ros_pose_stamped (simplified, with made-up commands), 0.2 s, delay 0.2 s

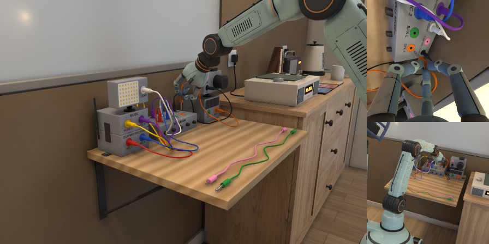R 695 -121 138, 68 -16 -71, 70 -14 70, 8, tips 0 -18 147, 9 1 143, -8 1 143. Base. Camera 17 776 348, 58 -77 -28, -80 -60 0
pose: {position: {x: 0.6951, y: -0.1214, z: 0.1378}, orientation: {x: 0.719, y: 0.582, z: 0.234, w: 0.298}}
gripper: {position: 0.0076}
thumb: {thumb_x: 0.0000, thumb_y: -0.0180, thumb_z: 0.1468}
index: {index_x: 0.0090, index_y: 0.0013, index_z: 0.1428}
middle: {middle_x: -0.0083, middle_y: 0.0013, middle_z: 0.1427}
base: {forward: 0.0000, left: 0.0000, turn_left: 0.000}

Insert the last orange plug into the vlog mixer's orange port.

pose: {position: {x: 0.6930, y: -0.1210, z: 0.1319}, orientation: {x: 0.719, y: 0.584, z: 0.233, w: 0.295}}
gripper: {position: 0.0000}
thumb: {thumb_x: 0.0000, thumb_y: -0.0178, thumb_z: 0.1467}
index: {index_x: -0.0018, index_y: -0.0008, index_z: 0.1372}
middle: {middle_x: 0.0026, middle_y: -0.0008, middle_z: 0.1368}
